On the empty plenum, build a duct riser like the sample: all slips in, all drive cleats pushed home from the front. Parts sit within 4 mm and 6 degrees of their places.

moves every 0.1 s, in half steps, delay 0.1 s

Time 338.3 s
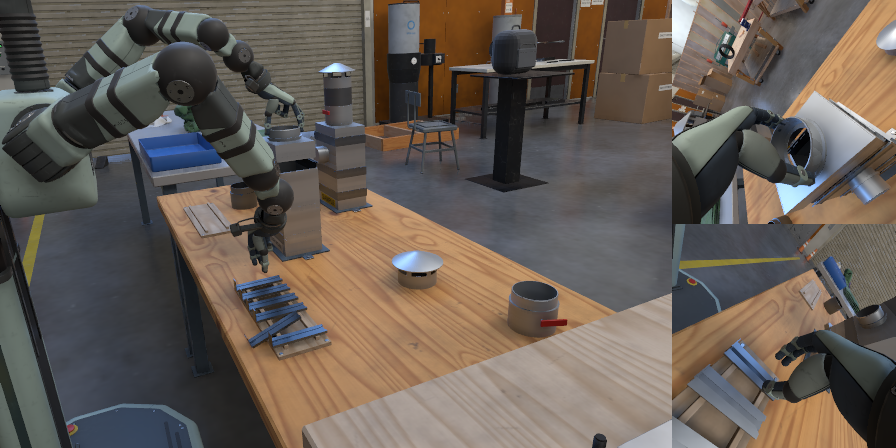C519 R457609509499600501456499590032t512517604i519561605m505562605r491534555e446505452 L468548573497600506410500456074t512502604i520416605m506416606r492464547e387484584

hold
R496498502 L493496503
R497498505 L492498505
hold
R496498502
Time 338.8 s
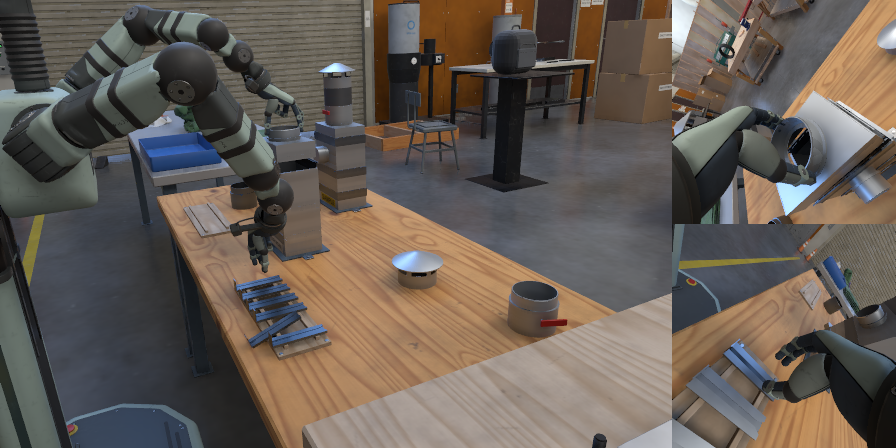C519 R457609510499600500456499590032t512517604i519561605m505562605r491534555e446505453 L468548574497600506410500455073t514502605i520416605m505417606r492464547e386484584

hold
hold
L497496498498500499500
L499496494497502498500t500469499
L498500496497502498500
L497504501
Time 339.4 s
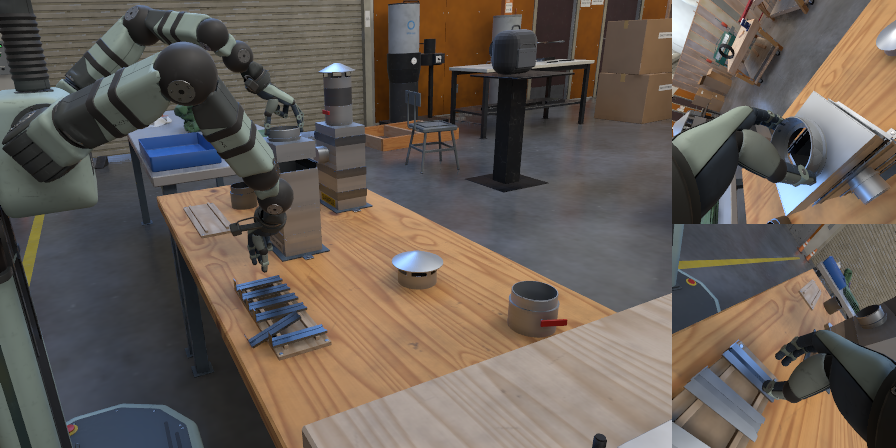C519 R457609510499600500456499590032t512517604i519561605m505562605r491534555e446505453 L468548573497600505410500456073t514502605i520416605m505417606r492464547e386484585

L497506501
L497506501
L496506500
L496506500
L498502499
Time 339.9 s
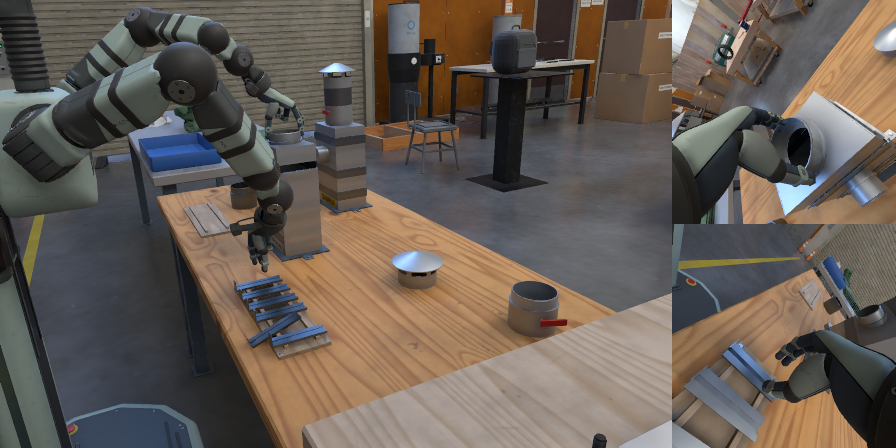C519 R457609510499600500456499590032t512517604i519561605m505562605r491534555e446505453 L468551573498600504410500456073t513502604i520416605m505416606r492464547e387485586

L499500497
L498500496503500499500
L498502496506500502500
L499502497505500503500
L498500499505500503500t499469499i499517502
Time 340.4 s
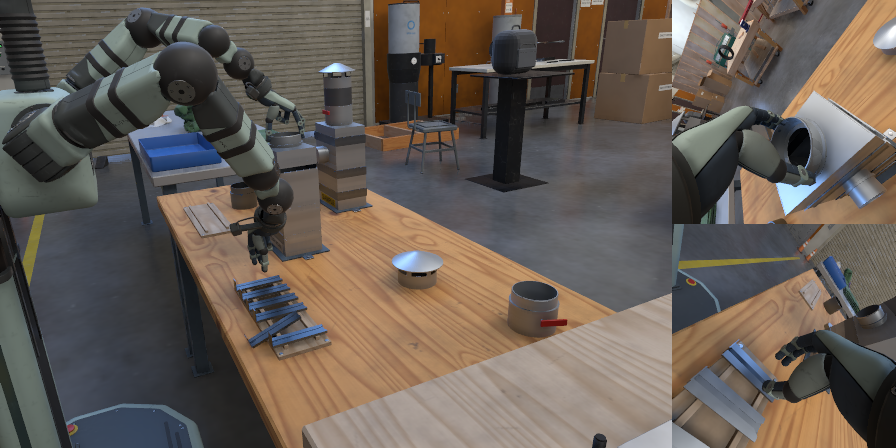C519 R457609510499600500456499590032t512517604i519561605m505562605r491534555e446505453 L469552572497600506410500456073t513502604i520416605m505416606r492464547e388485584

hold
hold
L494498501
Lt500471499i499516502m501515499
R498510499499500497500 L498500499502500501500t499473500i499515502m501514500
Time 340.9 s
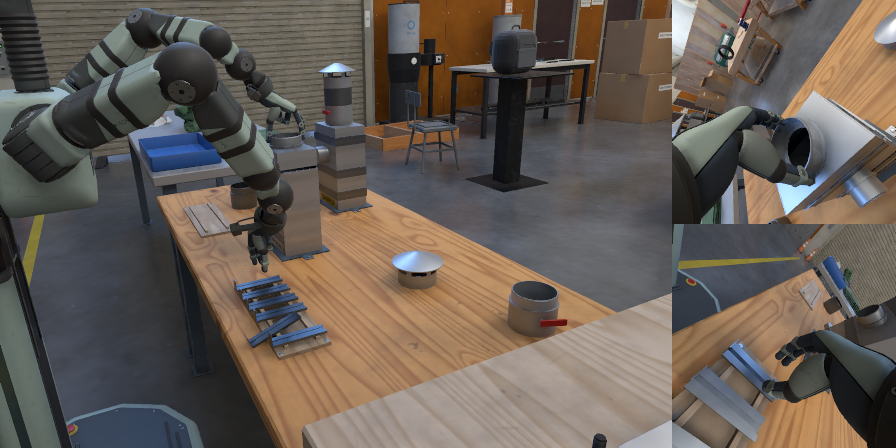C519 R457609510499600500456499590032t512517604i519561605m505562605r491534555e446505453 L469552572495600508410500456073t512502604i520416605m505416606r492464547e389486582

R500522496 L499502497t499475500i500514502m501513500
R500532496501502498500 L497504498503500499500t499476500m500512500
R500536500 L496506500i499513502
R499528502 L496504500500500500500t499477500
R497518501t500502500i500498500m500499500 L497504501t499483501i499509502m500509500
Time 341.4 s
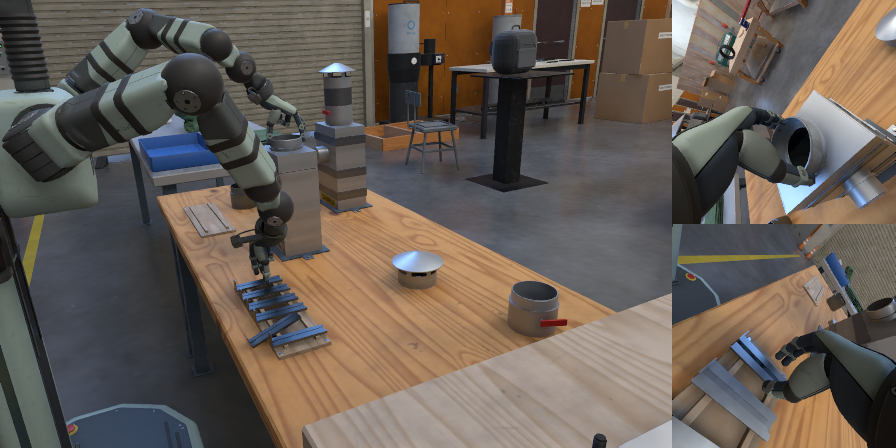C519 R458616509500600501457500590032t512517604i519561605m505562605r491534555e448510454 L469554572495599510410500456074t512503604i520416605m506416606r492464547e389486581

R497510501t500506500i500495500m500496500 L494502501t500494501i500503501m500503500
L494500501t501500500i501500500m500499500
Rt500505500i500495500m500496500 L497500501t500501500i501500500
Rt500502500i500494500m500496500 Li501500500m500499500
Rt500499500i500499500m500496500 Lt500501500i500499500
